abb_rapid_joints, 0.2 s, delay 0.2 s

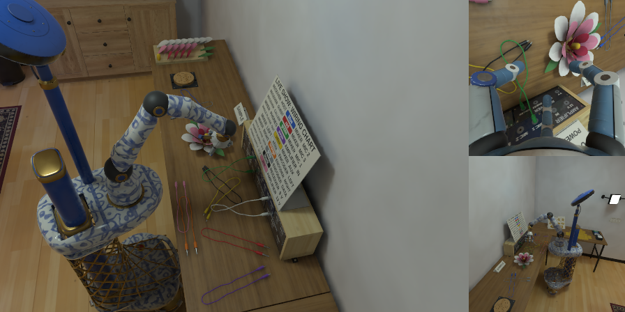R joints 7 27 -7 102 38 60 -69, 524 27 207, 6 49 -87, 82 48 32, 80, tips 0 -48 146, 42 24 147, -41 25 147. Torso joints 582. Base. Camera -64 -997 1430, 38 56 -74, 86 -52 5
MoveAbsJ [6.6,27.5,-6.8,102.4,38.1,60.0,-69.3], vmax, fine, tool0;
g_MoveTo 80.1;
Set_thumb [0.0,-48.1,146.5];
Set_index [41.5,24.0,146.9];
Set_middle [-41.3,24.5,147.0];
Set_torso [582.0];
Set_base [0.0,0.0,0.0];

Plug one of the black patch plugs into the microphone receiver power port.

MoveAbsJ [15.2,30.9,0.4,100.0,35.2,65.9,-69.1], vmax, fine, tool0;
g_MoveTo 80.0;
Set_thumb [0.0,-48.0,146.6];
Set_index [41.8,24.0,146.8];
Set_middle [-41.2,24.5,147.0];
